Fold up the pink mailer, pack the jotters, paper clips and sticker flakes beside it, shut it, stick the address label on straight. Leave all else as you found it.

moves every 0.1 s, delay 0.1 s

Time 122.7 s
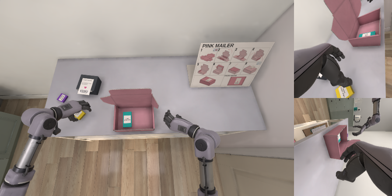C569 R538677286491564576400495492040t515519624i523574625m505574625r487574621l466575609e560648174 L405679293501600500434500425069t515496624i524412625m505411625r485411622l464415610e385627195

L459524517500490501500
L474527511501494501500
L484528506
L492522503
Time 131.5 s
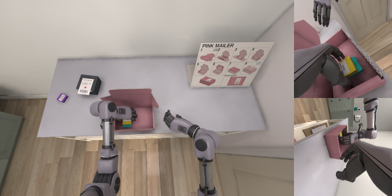C569 R538677286491564576400495492040t515519624i523574625m505574625r487574621l466575609e560648174 L471698288500600501400500495069t515495625i524411625m505411625r485411622l463411609e461652212

L500482500500500499500
L499465499500500498500
L495454499500498497500
L487455496499494497500
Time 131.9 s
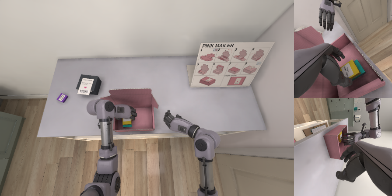C569 R538677286491564576400495492040t515519624i523574625m505574625r487574621l466575609e560648174 L471686288503600501400503494069t515495625i524411625m505411625r485411622l463411609e461652213

L468469489499485499500
L450484482499477501500
L441493478499472502500
L441494482499470502500
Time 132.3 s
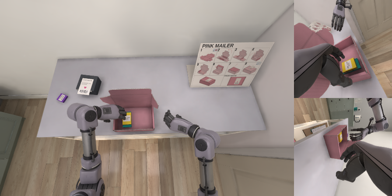C569 R538677286490564576400495492040t515519624i523574625m505574625r487574621l466575609e560648174 L453677282501600501406502466069t515495625i524411625m505411625r485411622l463411609e437653200

L445496492499469501500
L451498504500469501500
L455499512500468500500
L456500516500467500500
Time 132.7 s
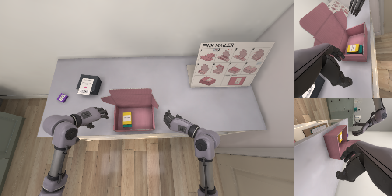C569 R538677286491564576400495492040t515519624i523574625m505574625r487574621l466575609e560648174 L432676282500600500431500428069t515495625i524411625m505411625r485411622l463411609e407643187

L456501517500467500500
L457501517501468501500
L457501517501467501500
L457501517500467501500
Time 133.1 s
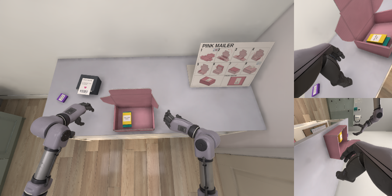C569 R538677286491564576400495492040t515519624i523574625m505574625r487574621l466575609e560648174 L414676289501600500470500405069t515495625i524411625m505411625r485411622l463411609e398637186

L457502519500467501500
L458502521500468501500
L460504524500467501500
L461505527500467501500
